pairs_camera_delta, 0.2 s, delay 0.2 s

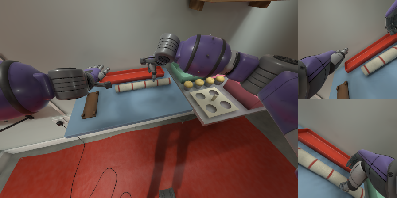R 17 -132 540, -2 57 82, -22 -80 56, 56, tips 15 11 124, 21 82 125, 4 82 125, -13 83 122. L -216 -61 466, -6 38 92, 23 90 -36, 30, tips 56 -104 74, 26 -144 97, 4 -154 102, -18 -145 97. Base. Camera 399, 0 -67 -75

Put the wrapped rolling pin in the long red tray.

R: position x=-44 y=+6 z=+8 rotation rx=+0.7 ry=-0.1 rz=+0.1 thumb thumb_x=+0 thumb_y=+0 thumb_z=+0 index index_x=+0 index_y=+0 index_z=+0 middle middle_x=+0 middle_y=+0 middle_z=+0 ring ring_x=+0 ring_y=+0 ring_z=+0 | L: position x=-54 y=+13 z=-40 rotation rx=-4.4 ry=-0.2 rz=+0.3 grip=+1 thumb thumb_x=+0 thumb_y=+0 thumb_z=+0 index index_x=+0 index_y=+0 index_z=+0 middle middle_x=+0 middle_y=+0 middle_z=-1 ring ring_x=+0 ring_y=+1 ring_z=+1 | base forward=+0 left=+0 turn_left=+0.0
